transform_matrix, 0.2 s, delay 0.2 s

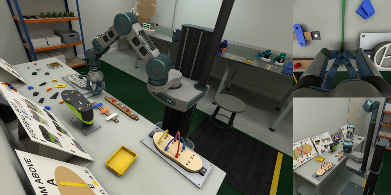R 402 -346 24, 8 2 -100, -69 -72 -7, 8, tips 0 -13 157, 14 0 158, 0 13 157, -14 0 157. Base. Camera 817 487 609, -62 -55 -57, -70 71 7
matrix: 0.716 -0.693 0.085 0.402 -0.697 -0.717 0.017 -0.346 0.049 -0.071 -0.996 0.024; gripper: 0.008; thumb: 0.000 -0.013 0.157; index: 0.014 0.000 0.158; middle: 0.000 0.013 0.157; ring: -0.014 0.000 0.157
base: 0.000 0.000 0.000

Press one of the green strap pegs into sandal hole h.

matrix: 0.718 -0.695 -0.042 0.400 -0.696 -0.718 0.008 -0.347 -0.036 0.024 -0.999 0.048; gripper: 0.045; thumb: 0.000 -0.031 0.157; index: 0.032 0.000 0.158; middle: 0.000 0.032 0.157; ring: -0.032 0.000 0.157
